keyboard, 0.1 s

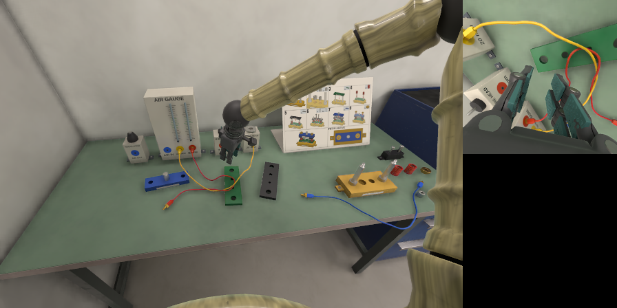R -8 504 595, -11 94 31, -53 21 -82, 33. Base. Camera 621, 0 64 77, 100 0 0

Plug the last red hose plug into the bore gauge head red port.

> a9 s6 q4 l1
